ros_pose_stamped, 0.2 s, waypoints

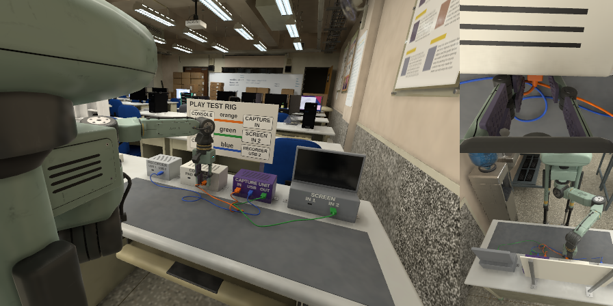R 790 72 49, 2 0 -100, 1 -100 0, 32. Base. Camera 33 -322 435, 90 33 -28, 36 -93 5
pose: {position: {x: 0.7897, y: 0.0719, z: 0.0493}, orientation: {x: -1.000, y: -0.007, z: -0.012, w: 0.001}}
gripper: {position: 0.0320}
base: {forward: 0.0000, left: 0.0000, turn_left: 0.000}

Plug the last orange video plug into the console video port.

pose: {position: {x: 0.7890, y: 0.0727, z: 0.0513}, orientation: {x: -1.000, y: -0.008, z: -0.010, w: 0.001}}
gripper: {position: 0.0322}
base: {forward: 0.0001, left: -0.0001, turn_left: 0.000}
